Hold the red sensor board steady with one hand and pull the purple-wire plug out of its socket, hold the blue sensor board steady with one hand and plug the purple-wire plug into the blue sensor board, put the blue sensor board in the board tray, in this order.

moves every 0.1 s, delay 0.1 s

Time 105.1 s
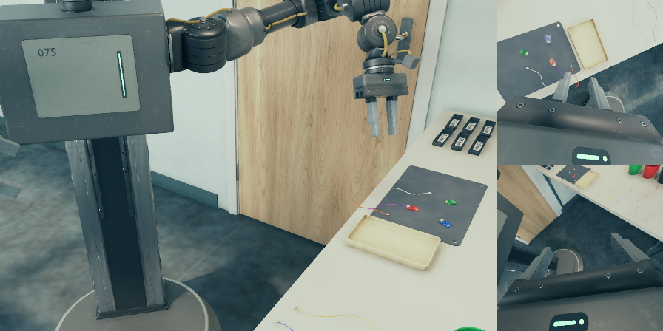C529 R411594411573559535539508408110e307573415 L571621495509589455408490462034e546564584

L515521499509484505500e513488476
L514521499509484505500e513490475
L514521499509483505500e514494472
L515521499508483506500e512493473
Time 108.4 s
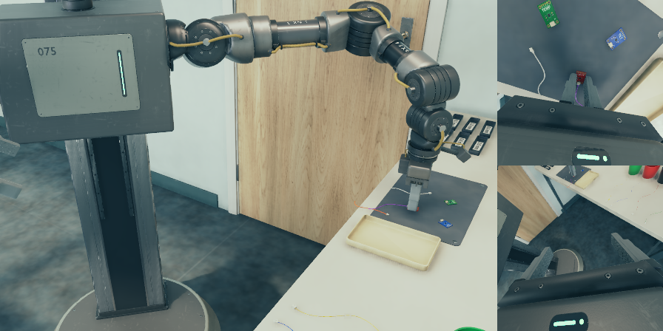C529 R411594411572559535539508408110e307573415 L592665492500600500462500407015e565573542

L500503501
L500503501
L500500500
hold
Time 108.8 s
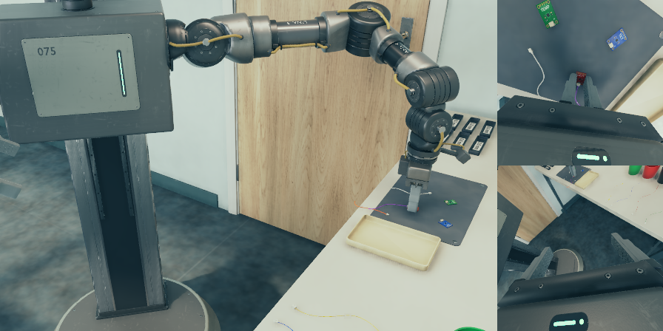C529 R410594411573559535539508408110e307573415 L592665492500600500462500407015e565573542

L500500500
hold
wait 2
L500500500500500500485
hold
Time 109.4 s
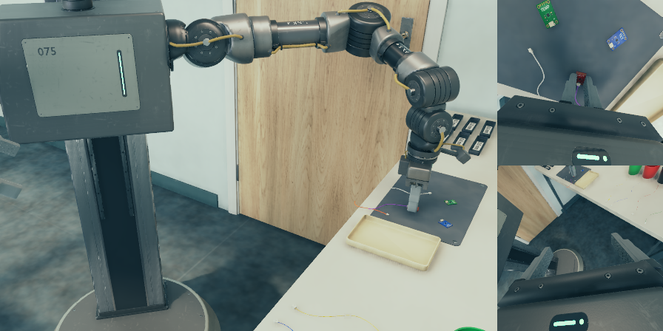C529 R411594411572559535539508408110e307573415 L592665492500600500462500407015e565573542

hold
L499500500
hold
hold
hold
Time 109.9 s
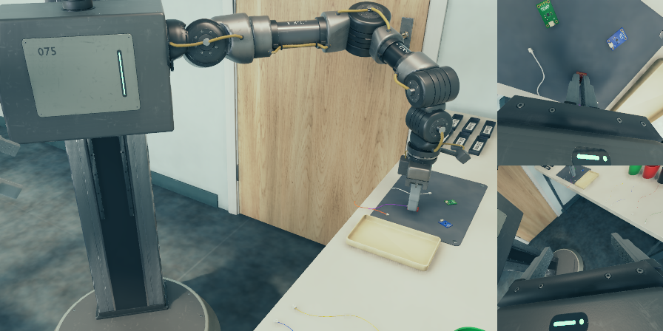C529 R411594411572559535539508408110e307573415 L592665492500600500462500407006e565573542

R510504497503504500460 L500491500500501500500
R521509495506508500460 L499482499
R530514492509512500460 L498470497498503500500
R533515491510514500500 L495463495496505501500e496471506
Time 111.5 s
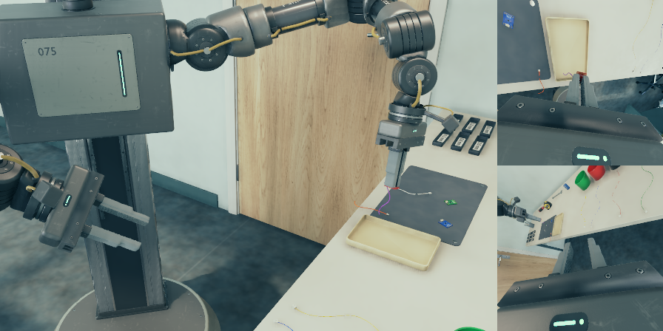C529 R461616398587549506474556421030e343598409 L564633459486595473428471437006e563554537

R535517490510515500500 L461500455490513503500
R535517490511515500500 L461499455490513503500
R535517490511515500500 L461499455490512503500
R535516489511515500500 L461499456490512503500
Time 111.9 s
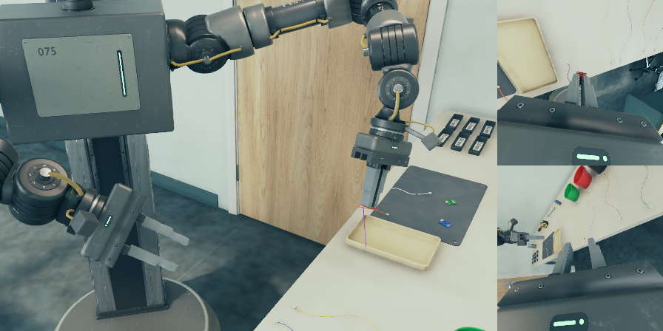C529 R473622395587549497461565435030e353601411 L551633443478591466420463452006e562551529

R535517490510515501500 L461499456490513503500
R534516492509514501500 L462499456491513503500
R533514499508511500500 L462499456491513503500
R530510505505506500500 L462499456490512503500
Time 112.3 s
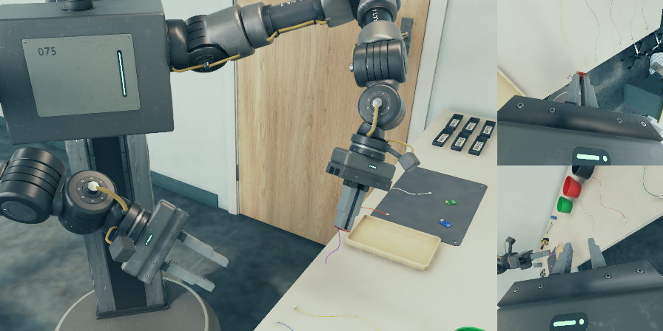C529 R487629391585551488449572454030e367604414 L536632425468586460415456472006e560547514

R528506513503501500500 L461499456490513503500
R526503518501498500500 L462498457490512503500
R525502521500496500500 L463498458490512503500
R521502519500496500500 L466499461491511503500
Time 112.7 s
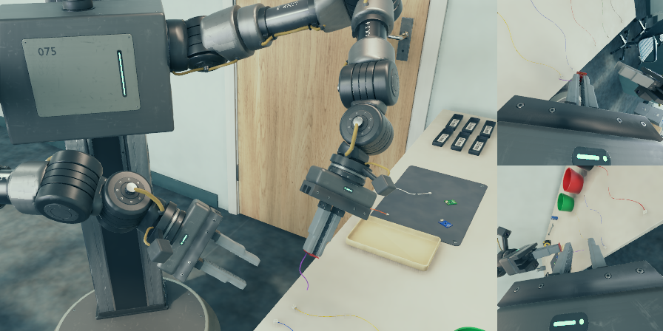C529 R500632398585552490449574457030e381604419 L518632406456578456414449496006e554547494

R517501515500497500500 L473500469493509502500
R511501510500498500500 L482500478495506501500
R505500505 L491499489
L497499497499501500500
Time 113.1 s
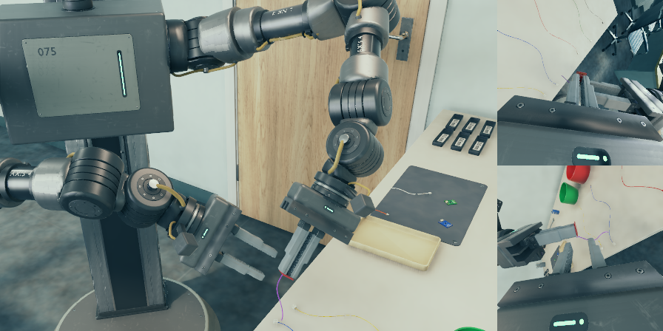C529 R505632402585552492450574455030e385604421 L510632396450574455415448507006e551549485

hold
hold
hold
hold
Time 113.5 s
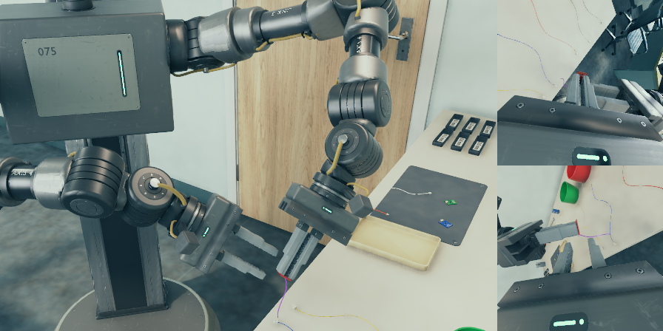C529 R505632403585552492450574455030e385604421 L510632396450574455415448508006e551549485

hold
hold
hold
hold
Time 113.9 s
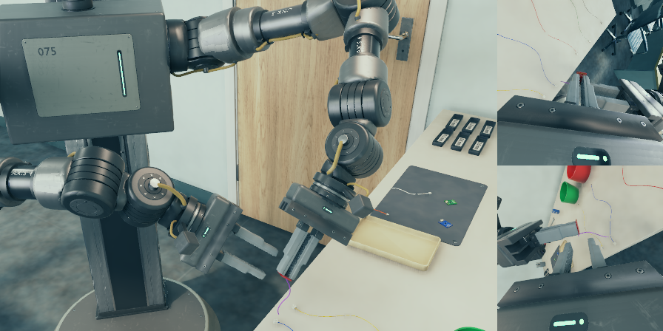C529 R505632403585552492450574455030e385604421 L510632396450574455415448508006e551549485

hold
hold
hold
R505502499500500500483
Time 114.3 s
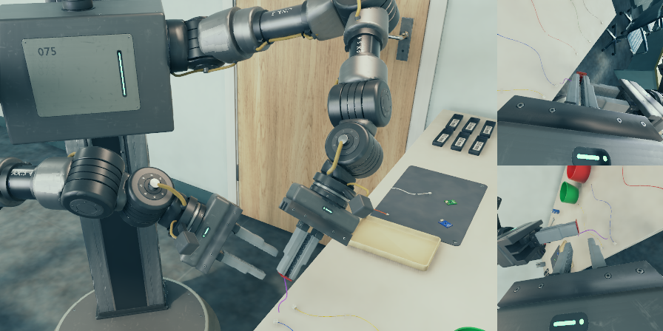C529 R505632403585552492450574455030e385604421 L510632396450574455415448508006e551549485

R510505498
R513506497
R512506497
R509504497
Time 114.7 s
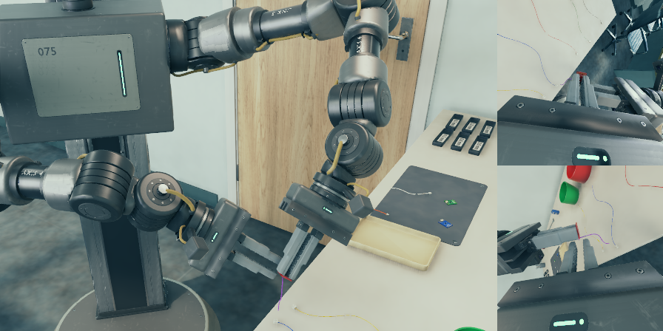C529 R509634402585552492451574455013e389603423 L510632396450574455415448508006e551549485

R504502497
R502500498
hold
hold
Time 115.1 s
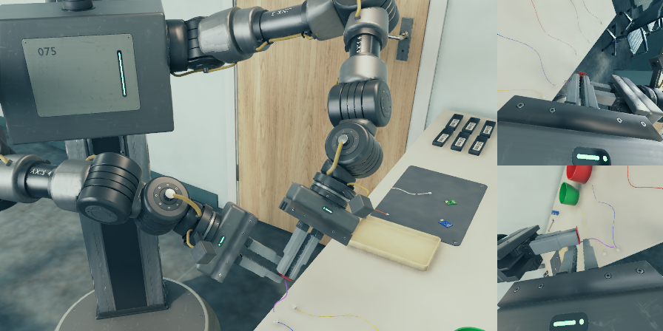C529 R511635401585552492451574455013e392602424 L510632396450574455415448508006e551549485

L500500500
hold
hold
R499500500500500500487
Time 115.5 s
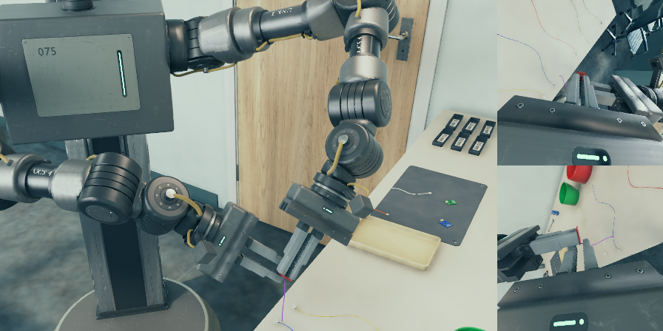C529 R511635401585552492450574455013e392602424 L510632396450574455415448508006e551549485

hold
hold
hold
hold
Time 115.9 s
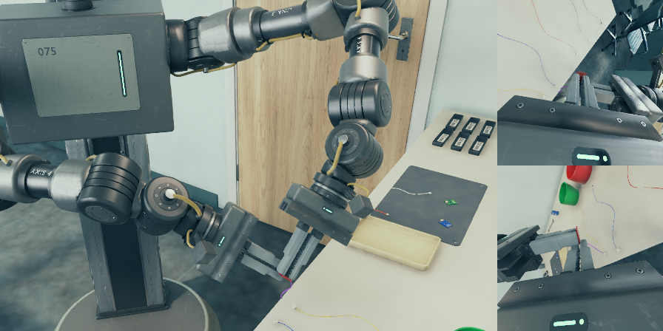C529 R511635401585552492450574455004e392602424 L510632396450574455415448508006e551549485

hold
R500500500500500500514
R500500500500500500509
hold
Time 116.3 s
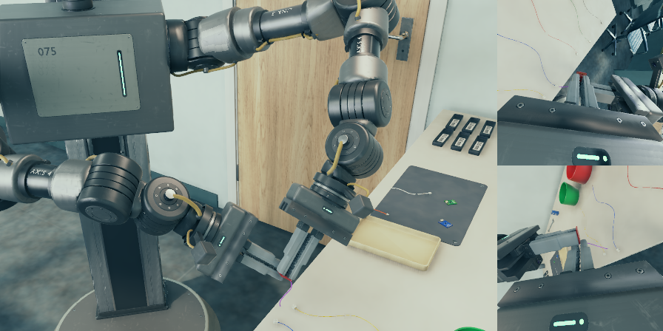C529 R511635401585552492450574455012e392602424 L510632396450574455415448508006e551549485

hold
hold
hold
R500499500
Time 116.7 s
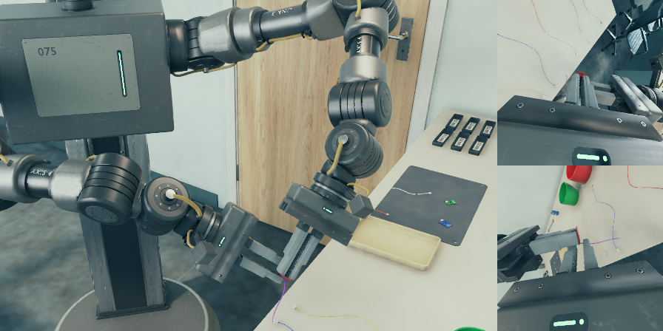C529 R511635401585552492450574455013e392602424 L510632396450574455415448508006e551549485

hold
R500500501
hold
hold
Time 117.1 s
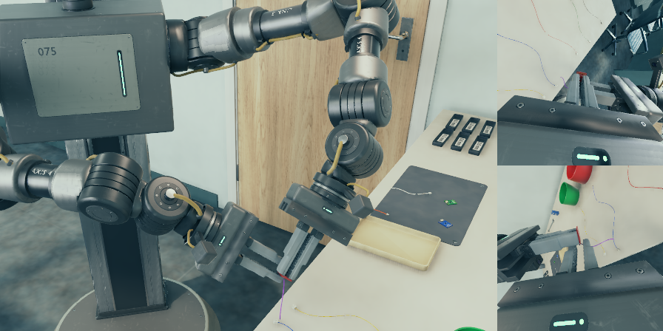C529 R511635401585552492450574455013e392602424 L510632396450574455415448508006e551549485

hold
hold
R500500500500500500487
hold
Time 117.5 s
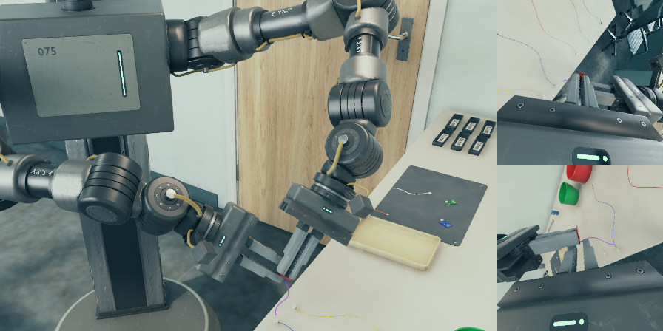C529 R511635401585552492450574455013e392602424 L510632396450574455415448508006e551549485

hold
hold
hold
hold
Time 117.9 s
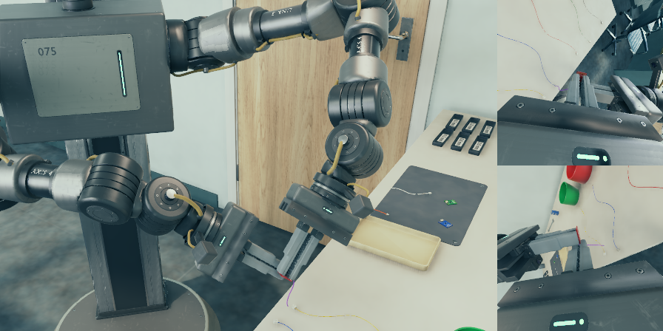C529 R511635401585552492450574455002e392602424 L510632396450574455415448508006e551549485

hold
R499500501
R499501502
R499501504
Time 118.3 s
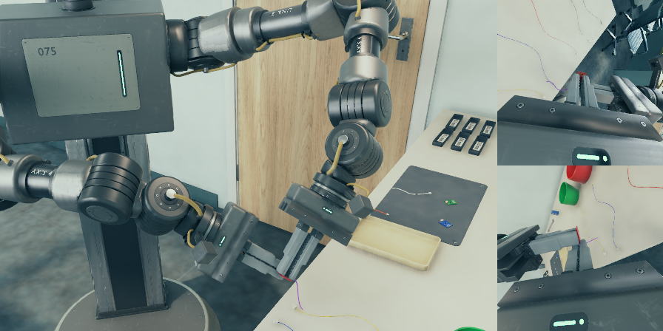C529 R511635401585552492450574455002e392602424 L510632396450574455415448508006e551549485

R499502505
R499502506
R498503507
R498502506
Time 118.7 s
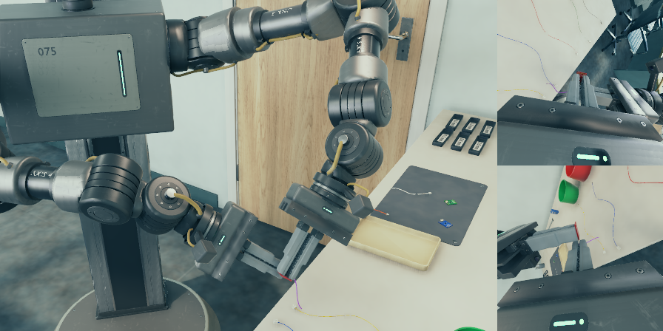C529 R510636403585552492450574455002e391603424 L510632396450574455415448508006e551549485

R499502505
hold
R500500502
hold
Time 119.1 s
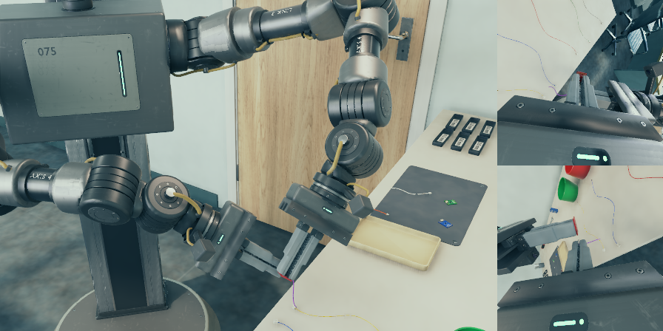C529 R510636404585552492450574455002e390605424 L510632396450574455415448508006e551549485

hold
hold
hold
hold
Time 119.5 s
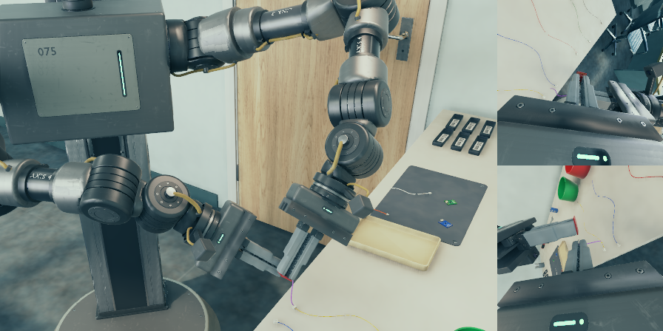C529 R510636404585552492450574455002e390605424 L510632396450574455415448508006e551549485

hold
hold
hold
L506495497501499500500
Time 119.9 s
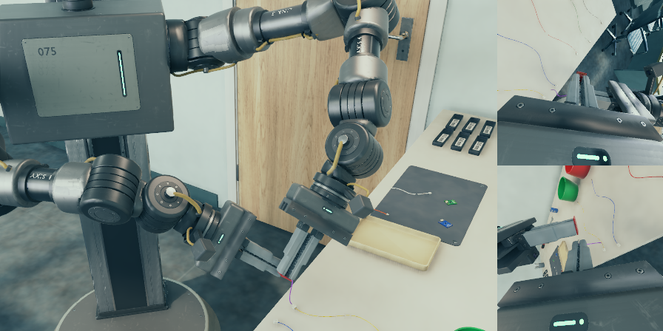C529 R510636404585552492450574455002e390605424 L510632396450574455415448508006e551549485

L513491497502497499500
L522494508504494498500
L528501524507490498500
L534507536508487498500
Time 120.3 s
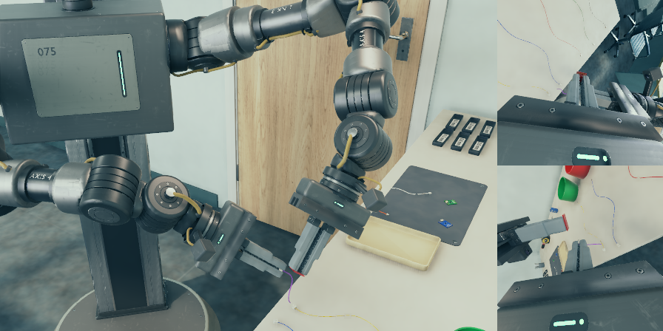C529 R510636404585552492450574455002e390605424 L517630398454577455414449501006e551547486

L537510542510487497500e515500535
L537512544510487497500e515502537
L537512545511486497500
L537512545511486496500
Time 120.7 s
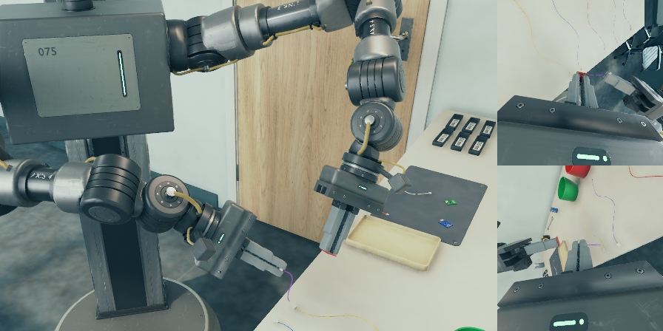C529 R510636404585552492450574455002e390605424 L533635417466584458415454475006e558547504

L538511546511485496500
L538511546511485496500
L537512546511486497500
L537512545511486497500
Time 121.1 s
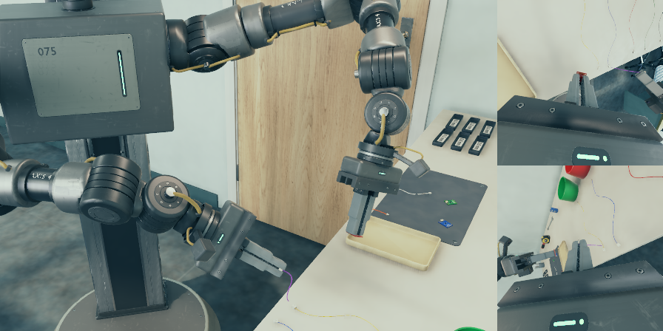C529 R510636405585552492450574455002e390605424 L547639435478591465420462453006e561549517

L538512546511486497500
L538511546511486496500
L538511547510486496500e505515528
L538511547510485496500
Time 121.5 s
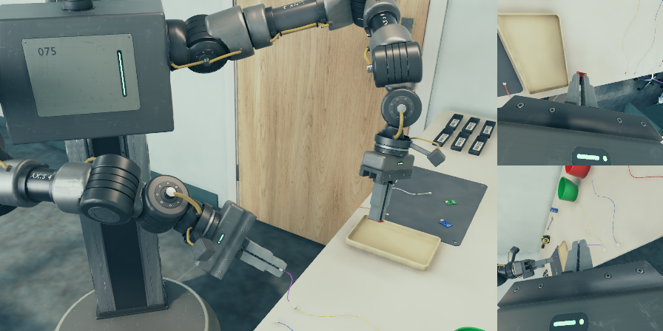C529 R510636404585552492450574455002e390605424 L562644453487596475430473434006e563554529

L538511547511485497500
L538511547511486497500
L537511546511486496500
L535514544510487496500
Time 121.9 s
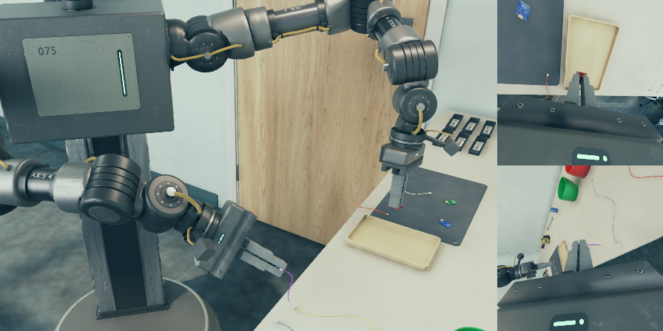C529 R510636404585552492450574455002e390605424 L576648472494599486444485418006e564558537

L533518542509488497500
L529524537508490498500
L525527532507491498500
L519526525505493498500
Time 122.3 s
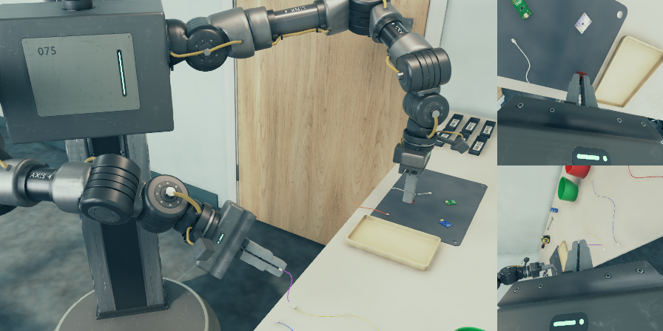C529 R510636405585552492450574455002e390605424 L588657487498600497457496410006e564561538

L514521518503495498500
L508514511
L504509506501499499500
L501505501
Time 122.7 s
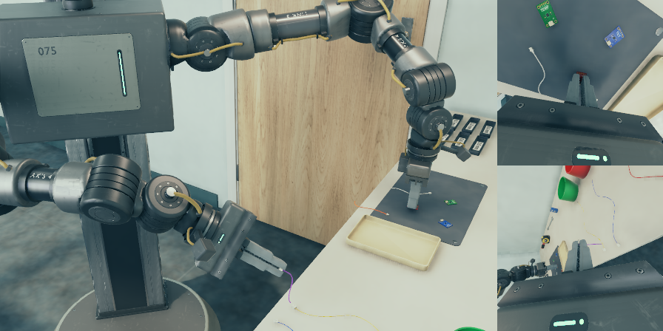C529 R510636405585552492450574455002e390605424 L592664492500600500461499408006e564564539

hold
L500501500
hold
hold
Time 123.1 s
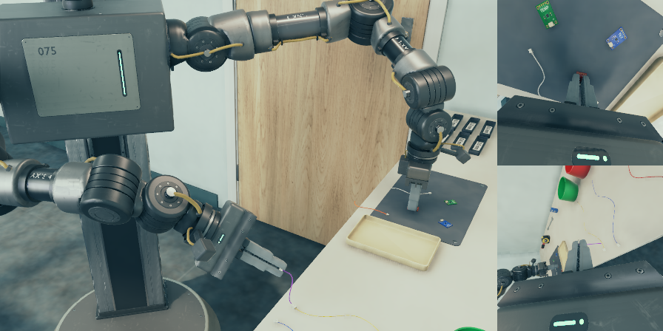C529 R510636404585552492450574455002e390605424 L592665492500600500461500408006e565565539

L500499500500500500514
L500499500500500500506
hold
L499500500
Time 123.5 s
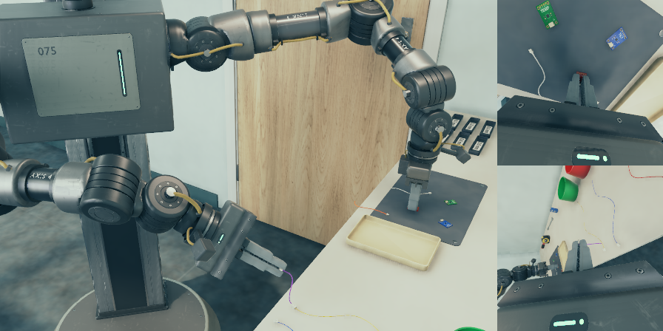C529 R510636404585552492450574455002e390605424 L592665493500600500461500408012e565565539

hold
hold
hold
L500499500500500500503
L501494499500501500500
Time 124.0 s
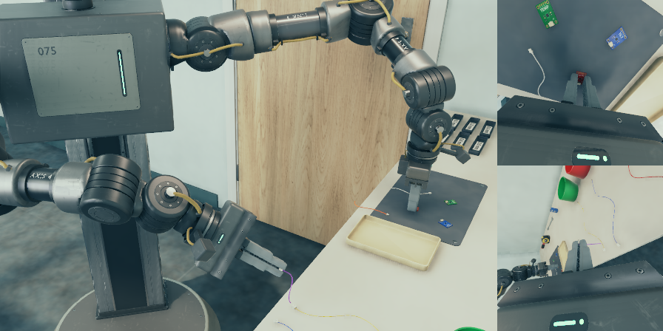C529 R510636404585552492450574455002e390605424 L592665492500600500461500408012e565565539

L503488497500504500500
L506485493500508500500
L509485489500513500500
L512489486500516500500
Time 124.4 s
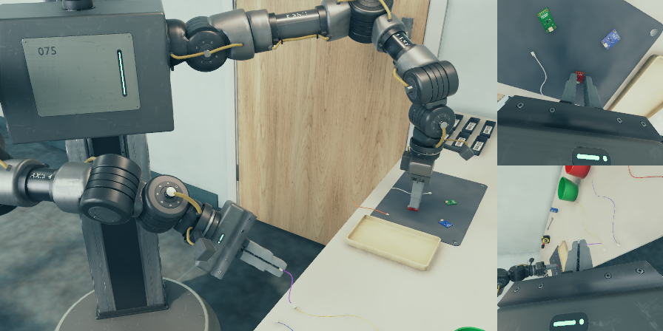C529 R510636404585552492450574455002e390605424 L593661491500600500456500410015e564564538

L514493484500518500500
L514497483500519500500
L513498483500519500500
L513500483500518500500
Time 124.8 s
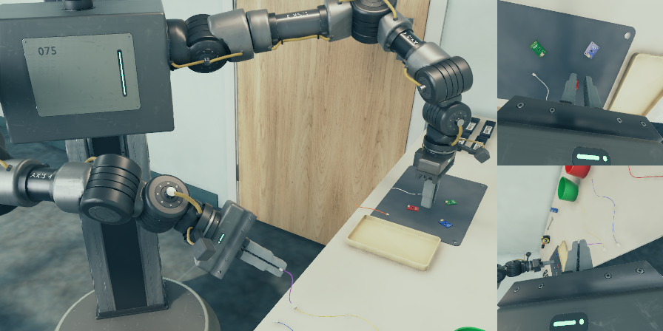C529 R510636405585552492450574455002e390605424 L599658484499600500434500425015e564560526

L513501484500517500500
L511506486500515499500
L509509489499513499500
L506511493499509500500
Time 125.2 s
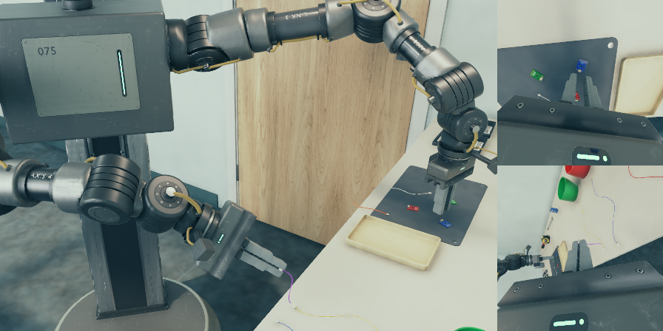C529 R510636404585552492450574455002e390605424 L604660478500600501418500442015e563559515

L504509496499505500500
L502506498500502500500
hold
L500500500
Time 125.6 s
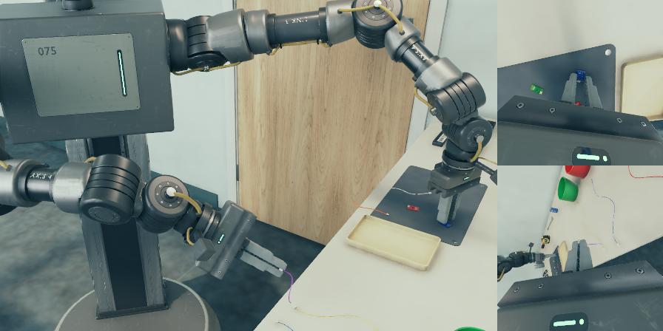C529 R510636404585552492450574455002e390605424 L606663477499600500415500448015e563561512

hold
hold
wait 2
L499501500
L499502501
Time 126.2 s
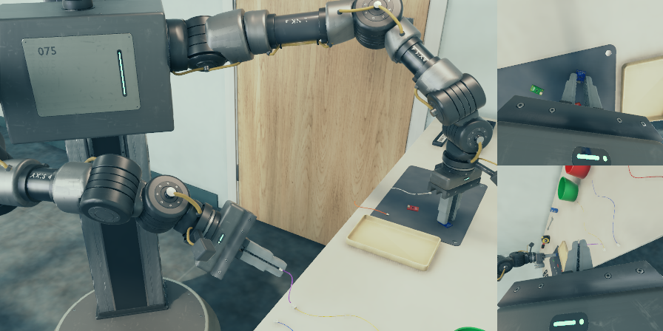C529 R510636404585552492450574455002e390605424 L606663477500600500415500448015e563561513

L499503501
hold
L500502500
L500503500
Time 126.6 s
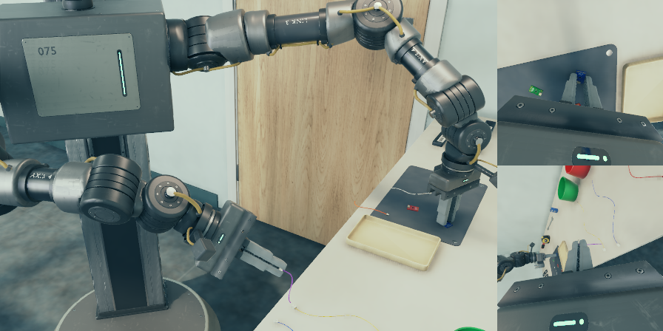C529 R510636404585552492450574455002e390605424 L605664477500600500415500448015e563561513

L500503500
L500503500
L500502500
L500500500
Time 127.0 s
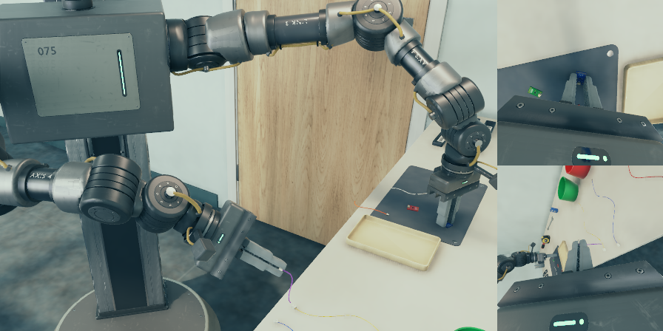C529 R510636405585552492450574455002e390605424 L606665477500600500415500448015e563562512

hold
hold
hold
hold
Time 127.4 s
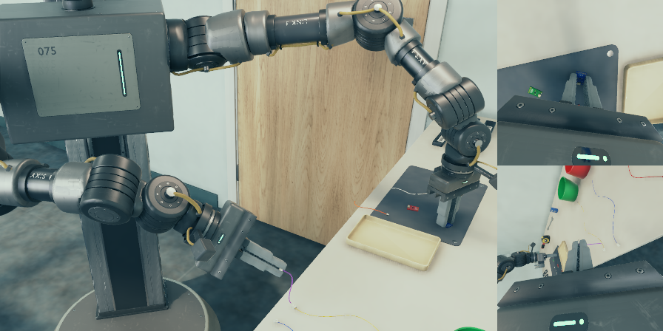C529 R510636404585552492450574455002e390605424 L606665477500600500415500448015e563562512

hold
hold
L499500500500500500485
hold
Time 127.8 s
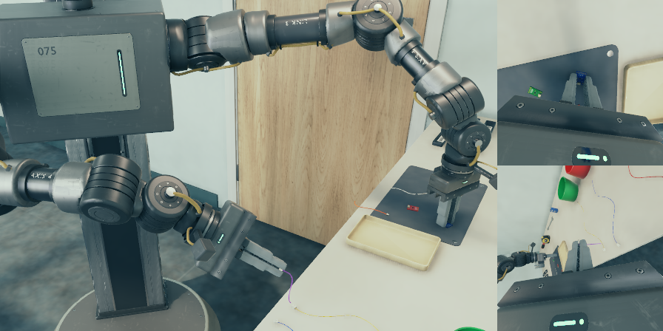C529 R510636404585552492450574455002e390605424 L606665477500600500415500448015e563562512

hold
hold
L500500500
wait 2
L500500500
